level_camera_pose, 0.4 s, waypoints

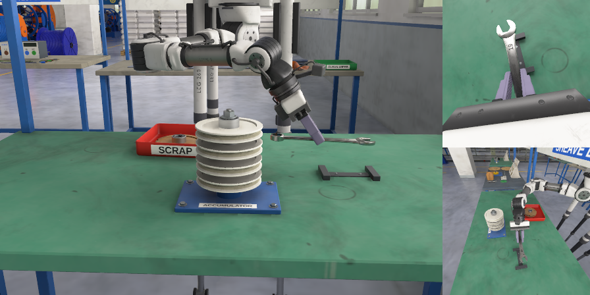R 219 270 932, 57 82 -5, -10 1 -99, 19. Base. Camera 358, 0 30 95, 100 1 0
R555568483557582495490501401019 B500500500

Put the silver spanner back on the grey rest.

R568578479557582494490500401000
